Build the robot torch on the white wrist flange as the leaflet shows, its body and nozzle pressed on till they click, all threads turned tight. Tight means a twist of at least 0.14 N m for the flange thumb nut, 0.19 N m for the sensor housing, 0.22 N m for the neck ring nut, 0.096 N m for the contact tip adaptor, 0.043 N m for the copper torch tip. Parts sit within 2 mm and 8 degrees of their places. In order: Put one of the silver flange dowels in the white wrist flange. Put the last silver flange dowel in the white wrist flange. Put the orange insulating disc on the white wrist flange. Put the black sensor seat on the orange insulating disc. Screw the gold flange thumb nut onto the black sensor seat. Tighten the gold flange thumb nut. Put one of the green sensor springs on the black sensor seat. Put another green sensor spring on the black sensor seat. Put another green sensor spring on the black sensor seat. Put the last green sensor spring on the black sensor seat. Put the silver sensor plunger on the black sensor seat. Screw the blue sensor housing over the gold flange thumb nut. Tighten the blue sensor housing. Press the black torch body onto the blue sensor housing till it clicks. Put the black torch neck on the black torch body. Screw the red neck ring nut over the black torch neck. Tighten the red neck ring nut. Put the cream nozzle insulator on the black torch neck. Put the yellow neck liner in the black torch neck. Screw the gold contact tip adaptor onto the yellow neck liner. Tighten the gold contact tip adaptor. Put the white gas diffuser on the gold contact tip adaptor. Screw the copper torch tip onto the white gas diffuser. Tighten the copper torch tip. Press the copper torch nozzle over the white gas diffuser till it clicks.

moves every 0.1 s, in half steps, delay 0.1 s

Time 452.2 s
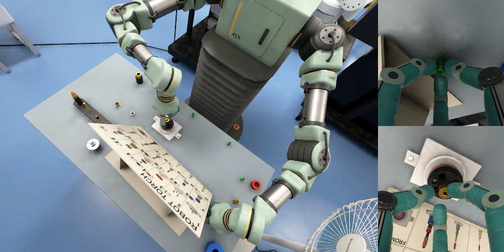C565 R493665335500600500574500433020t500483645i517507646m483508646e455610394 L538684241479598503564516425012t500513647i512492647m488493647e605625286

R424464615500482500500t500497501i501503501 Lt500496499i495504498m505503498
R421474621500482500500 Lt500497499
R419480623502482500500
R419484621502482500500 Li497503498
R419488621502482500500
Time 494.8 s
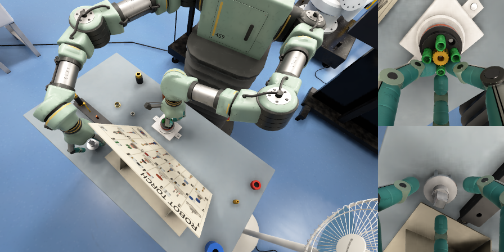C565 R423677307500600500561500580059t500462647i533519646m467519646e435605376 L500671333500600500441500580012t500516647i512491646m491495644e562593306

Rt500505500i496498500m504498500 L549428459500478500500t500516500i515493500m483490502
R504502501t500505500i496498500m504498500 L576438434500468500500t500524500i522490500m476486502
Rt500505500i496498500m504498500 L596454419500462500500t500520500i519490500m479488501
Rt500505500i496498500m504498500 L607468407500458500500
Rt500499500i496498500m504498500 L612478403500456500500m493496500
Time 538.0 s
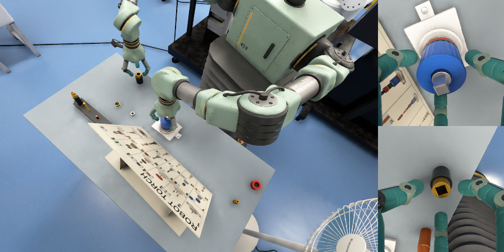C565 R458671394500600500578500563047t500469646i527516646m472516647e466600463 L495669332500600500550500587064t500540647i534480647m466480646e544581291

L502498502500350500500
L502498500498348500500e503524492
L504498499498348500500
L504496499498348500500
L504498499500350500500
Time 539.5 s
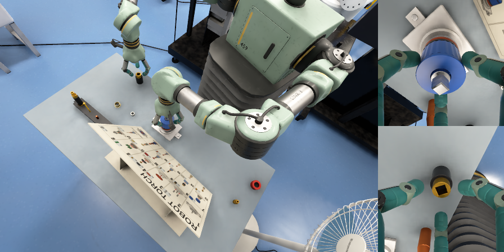C565 R458671394500600500578500563047t500469646i527516646m472516647e466600463 L495669332500600500427500432057t500536647i531482647m469482646e546593287

Lt500498499i496501499m503502499
Lt500492498i489505497m510506497
Lt500487495i481509493m517511493
Lt500484495i479511492m520512492
L504496499500508500500t500485495
L504496499500546500500
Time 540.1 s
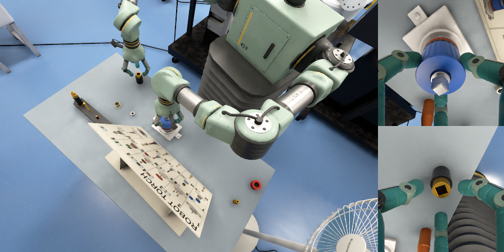C565 R458671394500600500578500563047t500469646i527516646m472516647e466600463 L495669332500600500432500427052t500533646i530484646m470483646e546593287

L504496499500590500500
L502496500500626500500
L502496500500644500500
L502496500500650502500
L502496500500652502500
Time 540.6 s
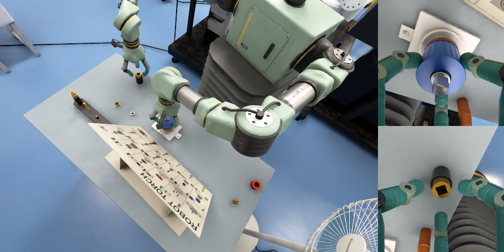C565 R458671394500600500578500563047t500469646i527516646m472516647e466600463 L495669332501600500402501482052t500533646i529483646m470483646e545590288

L504496499500654502500
L504496499500648500500
L504496499500618500500
L502496500500582500500i482511493m520509493
L504496499500554500500
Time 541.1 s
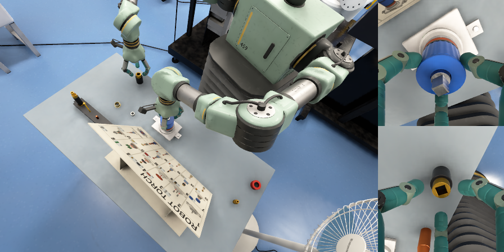C565 R458671394500600500578500563047t500469646i527516646m472516647e466600463 L495670332500600500427500568052t500533646i529483646m470483646e545586289

L504496499500538500500
L502496500500532500500
L502496500500530500500
L502496500500530500500
L504496499500530502500
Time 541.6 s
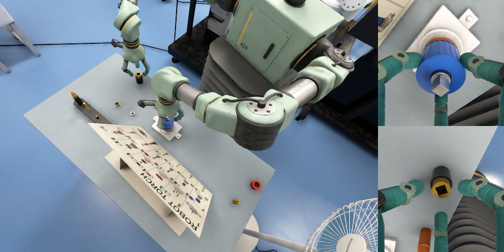C565 R458671394500600500578500563047t500469646i527516646m472516647e466600463 L495670332500600500447500585052t500533646i529483646m470483646e545584290

L504496499500530502500
L504496499500530500500
L504496499500530500500
L504496499500530500500m521508492
L504496499500524500500
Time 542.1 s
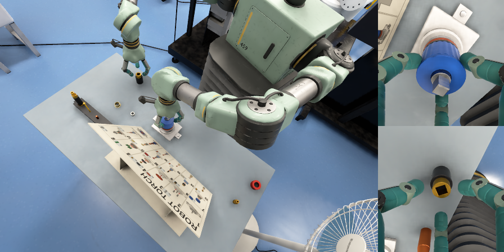C565 R458671394500600500578500563047t500469646i527516646m472516647e466600463 L495670332500600500462500593052t500533646i528483646m469484646e544584290

L504496499500520500500
L504496499500514500500i483513492m522508492
L504496499500512500500
L504496499500512500500
L504496499500512500500
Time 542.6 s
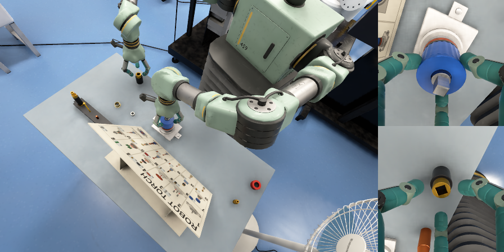C565 R458671394500600500578500563047t500469646i527516646m472516647e466600463 L495670332500600500474500597052t500534646i528482646m469484646e544583290

L504496499500512500500i484514493m523507492
L504496499500512502500
L504496499500512502500
L504498499500498500500
hold
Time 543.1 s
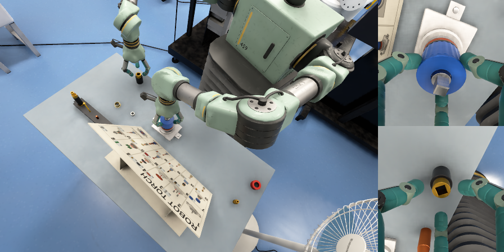C565 R458671394500600500578500563047t500469646i527516646m472516647e466600463 L495670332500600500481500598052t500534646i528483646m470484646e545583290

hold
hold
hold
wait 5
L502496500500510500500
L502496500500518500500
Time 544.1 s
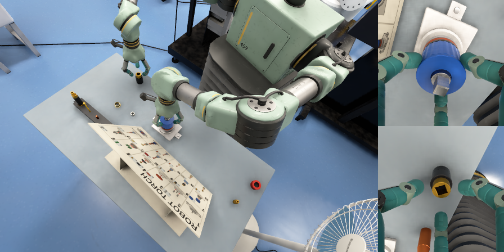C565 R458671394500600500578500563047t500469646i527516646m472516647e466600463 L495670332500600500477500597052t500534646i529483646m470483646e544583290

L502496500500526500500
L504498499500528500500
L504498499500496500500
Li485515492m523506492
hold
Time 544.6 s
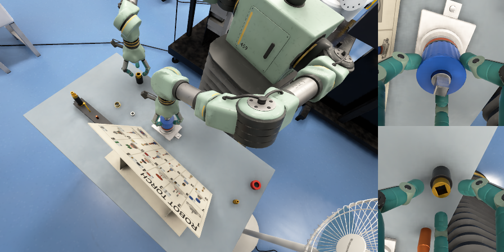C565 R458671394500600500578500563047t500469646i527516646m472516647e466600463 L495670332501600500486500599052t500533646i528483646m470483646e544583290

hold
hold
Li482513493m521508493
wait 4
L502496500500510500500
L502496500500518500500
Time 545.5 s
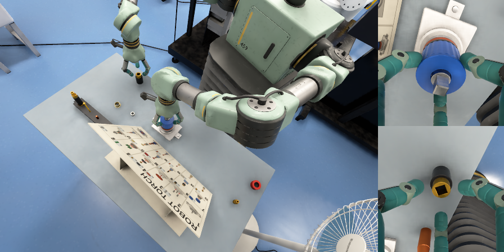C565 R458671394500600500578500563047t500469646i527516646m472516647e466600463 L495670332501600500481500598052t500533646i530484646m471482646e544583290

L502498500500526500500i482512493m520509493
L502498500500528500500
L504498499500498500500i484514493m522507492
hold
Li487516493m524504492
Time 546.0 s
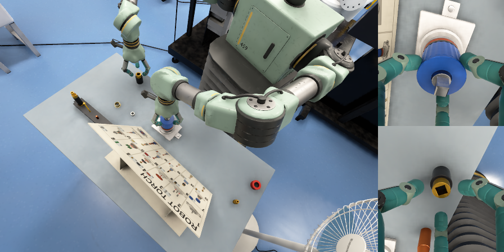C565 R458671394500600500578500563047t500469646i527516646m472516647e466600463 L495670332501600500489500599052t500534646i527482646m469484646e544583291

hold
hold
R502512500 Lt499489497i488511495m517506495
R502530502 L502496500t500496499i496504499m506502499
R502546502 Lt500501500i500499500m499500500
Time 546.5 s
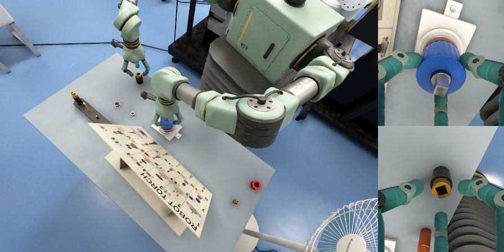C565 R458672394500600500578500563047t500469646i527516646m472516647e466600463 L495670332501600500485500599052t500534646i529483646m470483646e544583290

R502550502 L502490500t500502500i502499500m498499500
R502546500e499516490 L504474499t500503500i503499500m498498500
R504538499t500504500i497498500m504498500 L506450499500500500500t500498499i497502499m504501499
R504524499t500505500i497497500m504497500 L511420494500498500500t500490498i488507497m513507497
Ri497497500m504497500 L524404485500494500500t500481495i478513492m523513492
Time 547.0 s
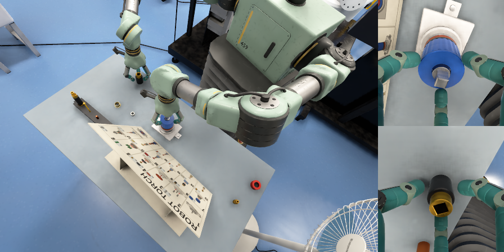C565 R458681394500600500578500563044t500470646i526516646m474515647e466604462 L495665332501600500486500599055t500536646i530483646m469482646e544581290

Rt500505500i497497500m504497500 L554414463500490500500t500500501i501500501m500500501
Rt500505500i496498500m505498500 L583438441500484500500
Ri496498500m505498500 L607466422500480500500
Rt500505500i496498500m505498500 L618486412500478500500
Rt500499500i496498500m500499500 L624498411500478500500
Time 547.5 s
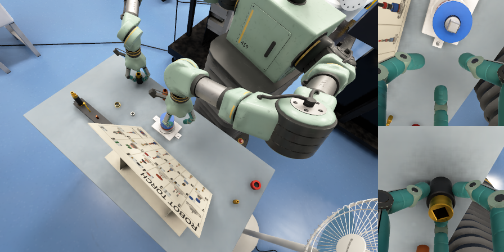C565 R458682395500600500578500563032t500476647i521512646m479513647e466604462 L505653325501600500479500598047t500532646i527485646m473485646e555570282

Rt500504498i496498498m505496497 L624504413500480500500i501499500
Rt500513494i485491492m517489491 L622510414500480500500
Rt500519491i480489488m523487487 L620512416500480498500
Rt500517492i481489489 L611516421500480498500
Rm521488489 L600518431500482498500
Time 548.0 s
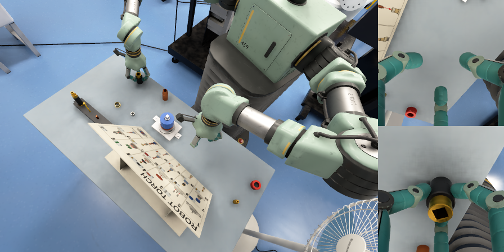C565 R458682395500600500578500563028t500478646i519511645m481512646e466604462 L529654306500600500464500593050t500533647i529483646m472483647e578569266

Rt500516493 L581522443500484500500
L563522456500488500500
Ri481490490m520487488 L541516473
hold
hold
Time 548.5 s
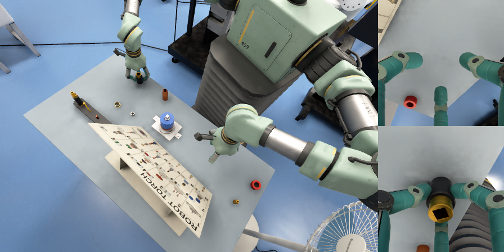C565 R458682394500600500578500563028t500478646i519511645m481512646e466604462 L543658296500600500456500590050t500533647i529483646m472483647e595573259

L506500499
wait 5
R502496500
hold
hold
R507476493500498500500
R512454484500494500500
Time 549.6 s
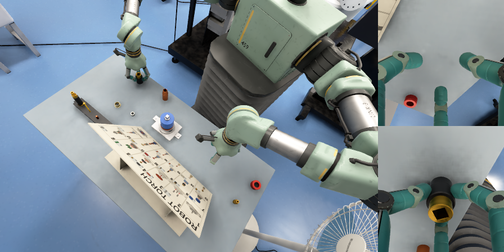C565 R458682394500600500578500563028t500478646i519511645m481512646e466604462 L543659296501600500456500590050t500533647i529483646m472483647e596573258

R531436458500486500500
R550430433500480500500
R569434406500476500500t500518491i479488488m523485486
R577442393500474500500t500521490i477486486m525484484
R577456393500476500500t500523488i474485483m528482481
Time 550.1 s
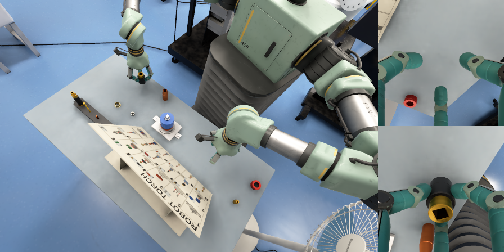C565 R463672386500600500572500570027t500478646i519511645m481512646e463601455 L543659296501600500456500590050t500533647i529483646m472483647e596573258

R572468400500478500500
R562484417500480500500
R550494435500484500500
R533500459
R517500478
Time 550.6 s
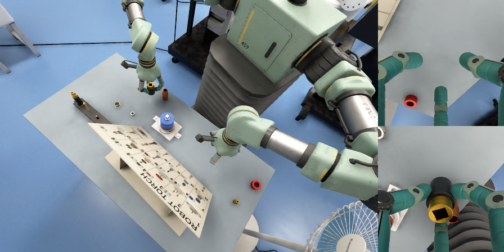C565 R475667369500600500562500579027t500479646i518511645m481511646e460599435 L543659296501600500456500590050t500533647i529483646m472483647e596573258

hold
hold
R502498502
hold
B500499501
B500494508
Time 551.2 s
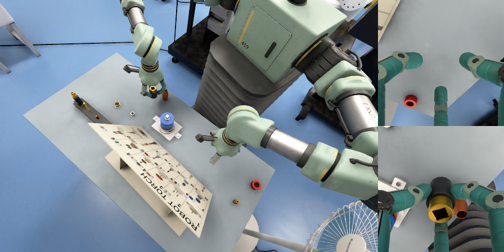C565 R478668364500600500559500581027t500479646i518511645m481511646e460600432 L543659296501600500456500590050t500533647i529483646m472483647e596573258

B500484521
B500472536
B501460550
B502451561
B503445570
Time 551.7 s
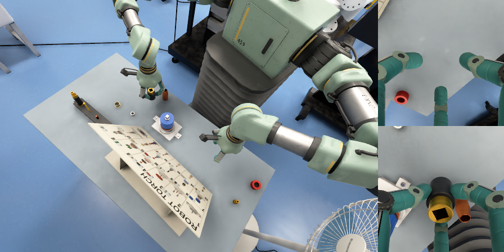C565 R475667362500600500551500586027t500479646i518511645m481511646e451600428 L547659299500600500448500585050t500533647i529483646m472483647e602573267

B503441575
B503440577
B503441575
B503445570
B502452561
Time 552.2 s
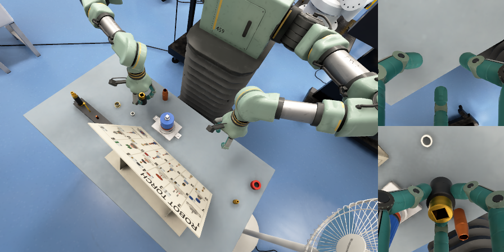C565 R467668355500600500530500595027t500479646i518511645m481511646e427600411 L552659311501600500429500570050t500533647i529483646m472483647e615573296

B502461550
B501472536
B500484521
hold
hold
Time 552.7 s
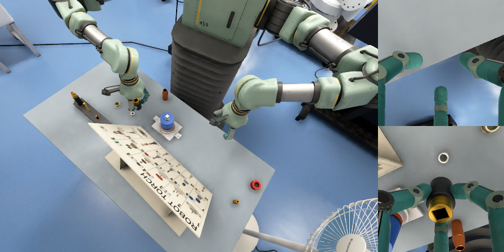C565 R462668348500600500512500599027t500479646i518511645m481511646e414600398 L553659321501600500417500556050t500533647i529483646m472483647e619573314

hold
hold
hold
hold
hold
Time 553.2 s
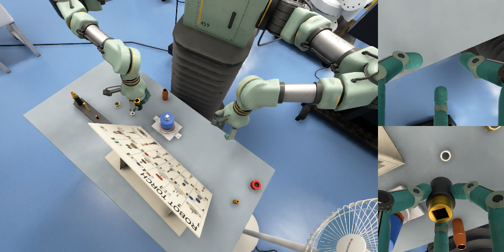C565 R463668348500600500511500599027t500479646i518511645m481511646e414600398 L554659321500600500417500556050t500533647i529483646m472483647e618573314

hold
hold
R519484493500498500500
R538472483500496500500
R567452469500492500500
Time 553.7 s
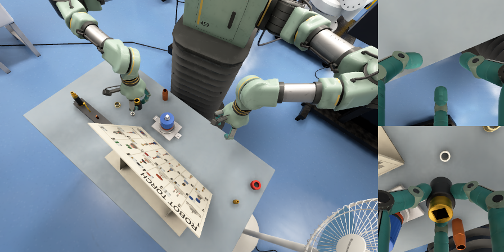C565 R463667348500600500511500599027t500479646i518511645m481511646e414599398 L554659321500600500417500556050t500533647i529483646m472483647e618573314

R589438458500488500500
R607428452500486500500
R614428449500486500500
R612436449498488500500
R603450454498488500500
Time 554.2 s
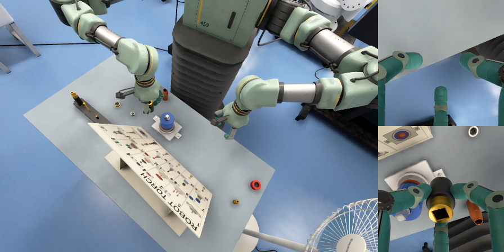C565 R479657340500600500504500600027t500479646i518511645m481511646e424594383 L554659321501600500417500556050t500533647i529483646m472483647e618573314

R582476463
R559500474500492500500i475485484m527481481
R534510485
R517510494
hold
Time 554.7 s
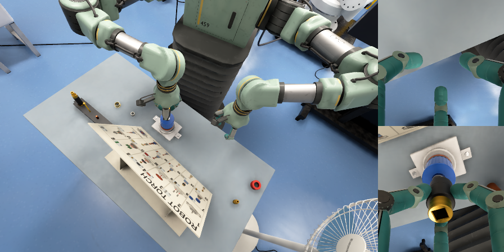C565 R495653333500600500498500600027t500479646i518510645m481511646e436591372 L554659321500600500417500556050t500533647i529483646m472483647e618573314

hold
hold
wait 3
R497498504
hold
hold
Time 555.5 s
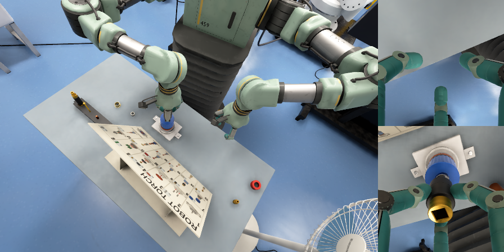C565 R495654332500600500498500600027t500479646i518510645m481511646e437591371 L554659321500600500417500556050t500533647i529483646m472483647e618573315

hold
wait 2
R499500504
R499502504
R499506504
R499510504
